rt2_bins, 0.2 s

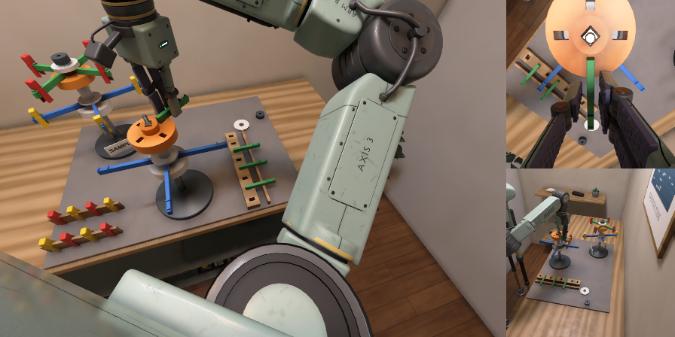R 497 293 281, 0 0 -100, 17 99 0, 19. Base. Camera 225 24 538, 56 19 -81, 33 -95 0

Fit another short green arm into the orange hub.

0 128 128 128 128 128 128 204 128 128 128
